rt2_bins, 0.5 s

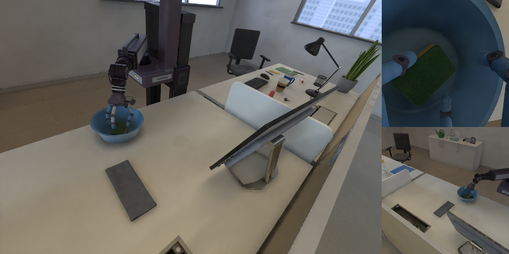R 434 440 75, 33 38 -86, 94 -24 25, 85, tips 0 -51 146, 44 25 147, -44 26 146. Camera 688 1125 653, -59 -51 -63, -73 67 14

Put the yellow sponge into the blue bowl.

0 128 128 169 129 127 128 101 128 128 128 128 128 128 128 128 128
